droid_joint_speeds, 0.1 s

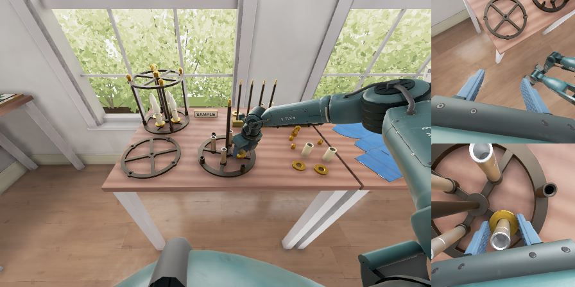R joints 96 37 -123 80 -86 48 24, 578 -227 31, 25 9 -97, 33 -94 0, 51. L joints 129 74 -104 82 -64 97 -43, 453 433 354, 24 -35 -90, -82 -57 0, 68. Torso joints 378. Base. Camera 112 -17 514, 74 -16 -66, -21 -98 0

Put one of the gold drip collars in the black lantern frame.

[0.00, 0.00, -0.01, 0.02, -0.02, -0.01, 0.02, 0.38, 0.00, 0.00, 0.00, 0.00, 0.00, 0.00, 0.00, 0.38, 0.000, 0.000, 0.000, 0.00]
